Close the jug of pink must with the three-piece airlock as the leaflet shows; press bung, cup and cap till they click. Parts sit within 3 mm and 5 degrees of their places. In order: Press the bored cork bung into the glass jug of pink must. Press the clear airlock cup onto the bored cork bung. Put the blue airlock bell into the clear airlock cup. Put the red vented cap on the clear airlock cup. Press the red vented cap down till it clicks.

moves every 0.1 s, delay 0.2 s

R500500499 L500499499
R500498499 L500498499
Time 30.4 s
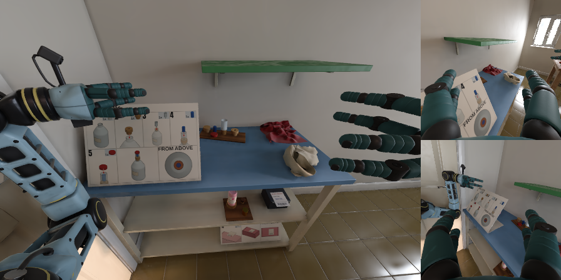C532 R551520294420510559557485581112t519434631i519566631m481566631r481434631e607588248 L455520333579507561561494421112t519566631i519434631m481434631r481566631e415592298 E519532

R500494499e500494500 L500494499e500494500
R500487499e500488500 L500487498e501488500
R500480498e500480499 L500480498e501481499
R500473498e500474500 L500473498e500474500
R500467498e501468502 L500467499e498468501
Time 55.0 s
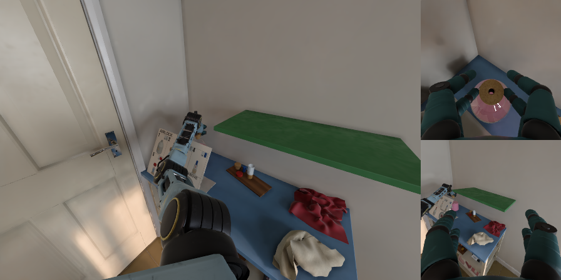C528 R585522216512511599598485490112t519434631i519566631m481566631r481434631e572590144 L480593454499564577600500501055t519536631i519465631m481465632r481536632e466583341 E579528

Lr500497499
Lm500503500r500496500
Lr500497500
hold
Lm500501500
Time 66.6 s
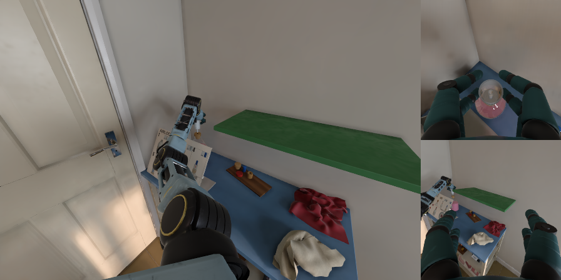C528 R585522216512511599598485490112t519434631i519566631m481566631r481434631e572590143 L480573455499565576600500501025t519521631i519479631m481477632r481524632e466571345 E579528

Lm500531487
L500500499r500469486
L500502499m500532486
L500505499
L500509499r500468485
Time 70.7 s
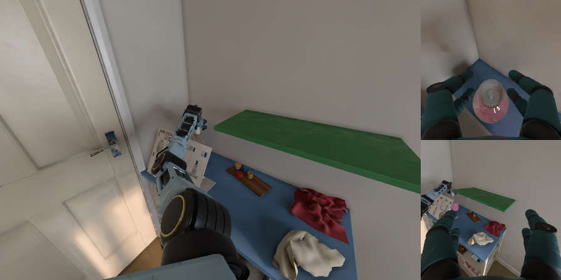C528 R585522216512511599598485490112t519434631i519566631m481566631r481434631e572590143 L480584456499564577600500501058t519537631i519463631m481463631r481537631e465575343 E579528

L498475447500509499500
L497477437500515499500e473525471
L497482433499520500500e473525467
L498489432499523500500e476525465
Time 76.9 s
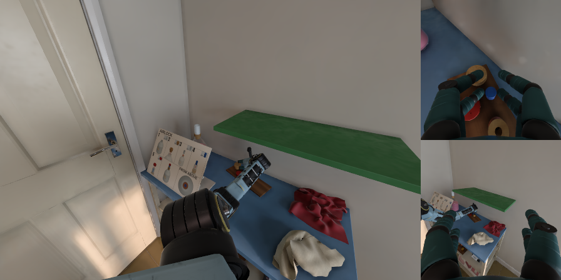C528 R584522216512511599598485490112t519434631i519566631m481566631r481434631e572590144 L555638428486564575598500519022t519519631i519481631m481481631r481518631e511606330 E579528

Li500502500m500502500r500499500
hold
hold
Lt500499500
Lr500499500
hold
Lm500501499
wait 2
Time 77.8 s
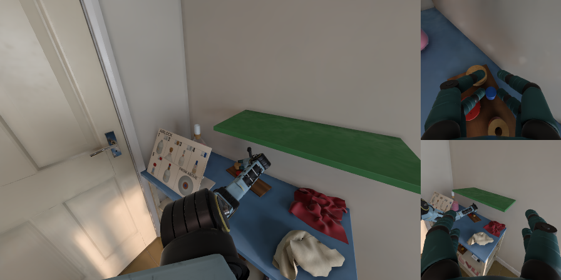C528 R584522216512511599598485490112t519434631i519566631m481566631r481434631e572590144 L555638428486564575598500519019t519518631i519483631m481482631r481518631e511605330 E579528

Lm500501500
hold
hold
L499497499
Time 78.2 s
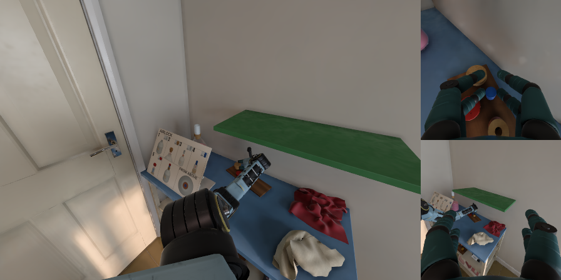C528 R584522216512511599598485490112t519434631i519566631m481566631r481434631e572590144 L555638428486564575598500519019t519518631i519483631m481483631r481518631e511606330 E579528

L499489498500501501500
L498480496500503501500
L494472488499507500500
L489470478498512500500
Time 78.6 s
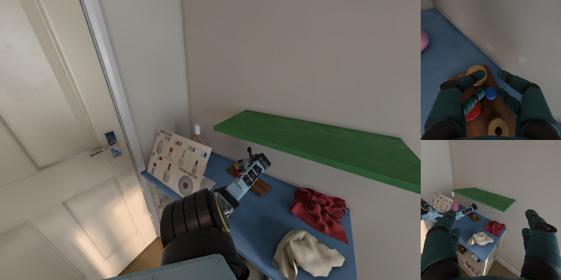C528 R584522216512511599598485490112t519434631i519566631m481566631r481434631e571590143 L555636428486564575598500519019t519518631i519483631m481483631r481518631e510606330 E579528

L483471468497518500500e457518489
L479474461496522500500e450518486
L476477458496524500500
L475479457496525500500
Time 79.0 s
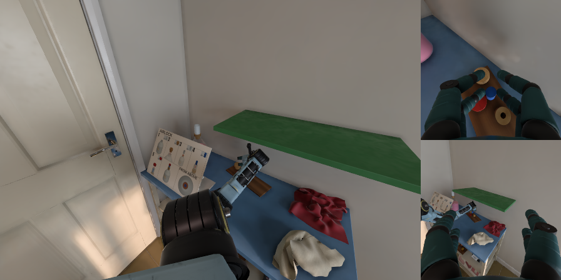C528 R584522216511511599598485490112t519434631i519566631m481566631r481434631e571590144 L552627421497566575600500504019t519518631i519483631m481483631r481518631e498611327 E579528

L474480456496525500500
L473481456496525500500
L471481456496525500500
L469480455496526499500e457502476
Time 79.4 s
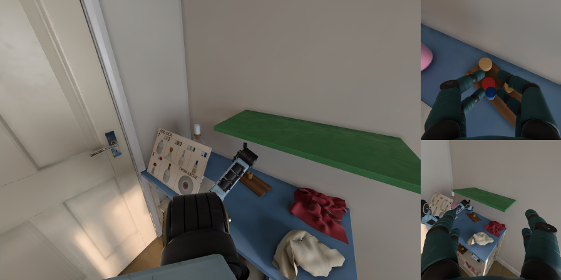C528 R585522216511511599598485490112t519434631i519566631m481566631r481434631e572590144 L545620407517569570597499477019t519518631i519483631m481483631r481518631e483615320 E579528

L466478454496526499500e459499475
L463476453496526499500e461498473
L459472453497525498500e466497473
L456469454497524498500e471496475
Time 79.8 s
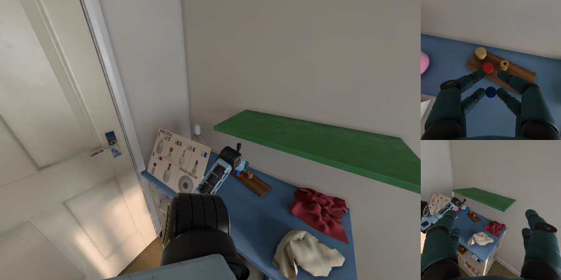C528 R585522216511511599598485490112t519434631i519566631m481566631r481434631e572590144 L535614392537571560587497450019t519518631i519483631m481483631r481518631e470616311 E579528

L453465460498520498500e476495480
L451463468499517498500
L450461481500511499500
L449459493502507499500e479484505
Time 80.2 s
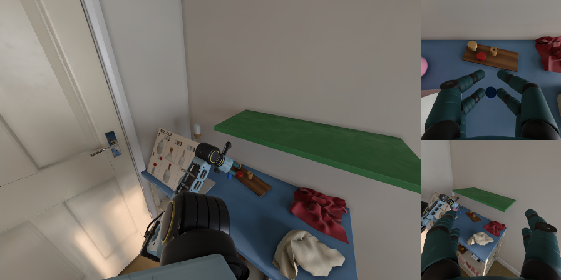C528 R585522216511510599598485490112t519434631i519566631m481566631r481434631e572590144 L522604378552571547571494430019t519518631i519483631m481483631r481518631e461614303 E579528

L448457507503501499500e474477512
L448456518504497499500e468470514
L450455529505492499500e469466517
L454456537506489499500e477467522
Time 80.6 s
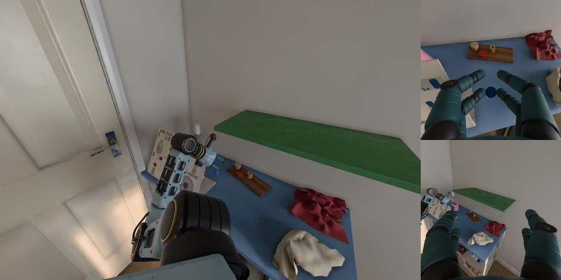C528 R585522216511510599598485490112t519434631i519566631m481566631r481434631e572590144 L505591376556570545566495425019t519518631i519483631m481483631r481518631e454608306 E579528

L459458545506486499500e485469527
L464461551506484499500
L469465557505481499500
L473468561505479499500e506474536
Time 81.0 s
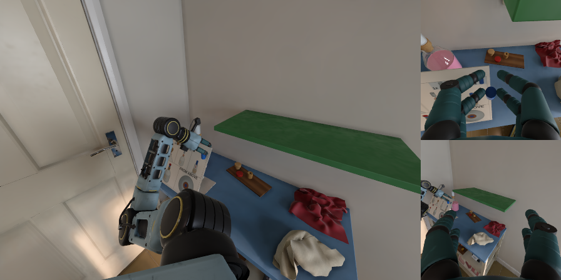C528 R585522216511510599598485490112t519434631i519566631m481566631r481434631e572590144 L491577388551567554574498433019t519518631i519483631m481483631r481518631e447598314 E579528

L479472565504478499500
L484476568504477500500
L490481571503476500500
L494486572502475500500e524472538
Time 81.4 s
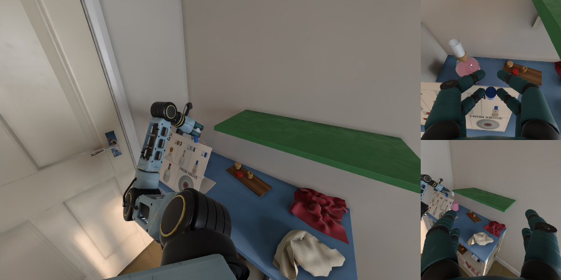C528 R585522216512510599598485490112t519434631i519566631m481566631r481434631e572590144 L482567408539564566586499450019t519518631i519483631m481483631r481518631e450589326 E579528

L497489573502474500500e530470539
L500492572501474501500
L501496567501475501500
L502499560500478501500
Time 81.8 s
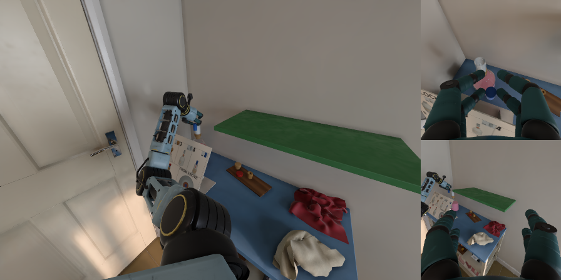C528 R585522216512510599598485490112t519434631i519566631m481566631r481434631e572590144 L480562432521564574597499474019t519518631i519483631m481483631r481518631e458578339 E579528

L501505546500482501500
L500508532500487501500
L499508518501492501500
hold
